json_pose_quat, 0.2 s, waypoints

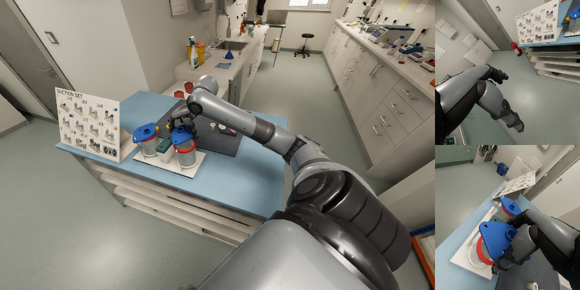R 591 -246 203, 0 0 -100, 87 50 0, 95, tips 17 -9 123, 29 103 125, 6 102 125, -14 43 56. L 372 482 398, 0 0 -100, -100 0 0, 96, tips 17 13 122, 29 -106 123, 6 -107 125, -18 -107 121. Base. Head -38 45. Camera 115 -49 624, 56 -44 -71, -62 -79 0
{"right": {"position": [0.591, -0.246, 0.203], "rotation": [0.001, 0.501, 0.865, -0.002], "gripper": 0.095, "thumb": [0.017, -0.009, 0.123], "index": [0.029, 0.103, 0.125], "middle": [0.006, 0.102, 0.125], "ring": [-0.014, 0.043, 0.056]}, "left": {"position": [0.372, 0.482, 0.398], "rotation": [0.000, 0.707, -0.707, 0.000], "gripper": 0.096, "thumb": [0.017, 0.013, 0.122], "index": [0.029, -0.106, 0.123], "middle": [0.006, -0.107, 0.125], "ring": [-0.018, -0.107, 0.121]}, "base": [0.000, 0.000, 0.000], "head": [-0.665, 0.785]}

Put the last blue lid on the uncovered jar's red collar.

{"right": {"position": [0.594, -0.238, 0.194], "rotation": [0.001, 0.488, 0.873, 0.002], "gripper": 0.080, "thumb": [0.018, 0.020, 0.126], "index": [0.028, 0.088, 0.128], "middle": [0.005, 0.085, 0.125], "ring": [-0.013, 0.043, 0.056]}, "left": {"position": [0.371, 0.481, 0.399]}, "head": [-0.663, 0.785]}
